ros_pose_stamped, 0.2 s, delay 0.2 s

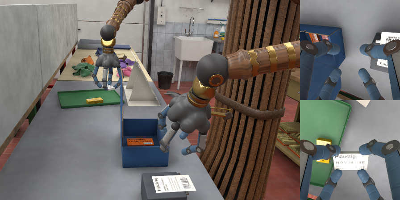R 536 -381 131, 0 0 -100, 48 88 0, 60, tips 0 -40 178, 40 -1 177, -2 40 178, -41 2 178. L 544 377 167, 3 -45 -89, -43 80 -42, 64, tips 0 42 179, 42 0 179, 0 -42 178, -42 0 179. Base. Camera 951 1028 558, -41 -85 -33, -91 42 6
right_pose: {position: {x: 0.5360, y: -0.3807, z: 0.1305}, orientation: {x: 0.247, y: 0.969, z: 0.000, w: 0.001}}
right_gripper: {position: 0.0602}
right_thumb: {thumb_x: 0.0000, thumb_y: -0.0399, thumb_z: 0.1779}
right_index: {index_x: 0.0399, index_y: -0.0011, index_z: 0.1774}
right_middle: {middle_x: -0.0021, middle_y: 0.0399, middle_z: 0.1775}
right_ring: {ring_x: -0.0410, ring_y: 0.0016, ring_z: 0.1780}
left_pose: {position: {x: 0.5435, y: 0.3773, z: 0.1668}, orientation: {x: 0.218, y: -0.948, z: 0.229, w: 0.038}}
left_gripper: {position: 0.0637}
left_thumb: {thumb_x: 0.0000, thumb_y: 0.0415, thumb_z: 0.1789}
left_index: {index_x: 0.0418, index_y: 0.0003, index_z: 0.1786}
left_middle: {middle_x: 0.0001, middle_y: -0.0418, middle_z: 0.1785}
left_ring: {ring_x: -0.0418, ring_y: -0.0004, ring_z: 0.1786}
base: {forward: 0.0000, left: 0.0000, turn_left: 0.000}

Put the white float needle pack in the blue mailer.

right_pose: {position: {x: 0.5312, y: -0.2865, z: 0.1367}, orientation: {x: 0.159, y: 0.987, z: 0.003, w: -0.001}}
right_gripper: {position: 0.0451}
right_thumb: {thumb_x: 0.0000, thumb_y: -0.0313, thumb_z: 0.1748}
right_index: {index_x: 0.0307, index_y: 0.0068, index_z: 0.1743}
right_middle: {middle_x: 0.0057, middle_y: 0.0289, middle_z: 0.1735}
right_ring: {ring_x: -0.0281, ring_y: -0.0069, ring_z: 0.1737}
left_pose: {position: {x: 0.5435, y: 0.3776, z: 0.1668}, orientation: {x: 0.218, y: -0.948, z: 0.229, w: 0.038}}
left_gripper: {position: 0.0639}
left_thumb: {thumb_x: 0.0000, thumb_y: 0.0422, thumb_z: 0.1789}
left_index: {index_x: 0.0422, index_y: 0.0003, index_z: 0.1787}
left_middle: {middle_x: 0.0001, middle_y: -0.0422, middle_z: 0.1786}
left_ring: {ring_x: -0.0422, ring_y: -0.0004, ring_z: 0.1787}
base: {forward: 0.0000, left: -0.0001, turn_left: 0.001}
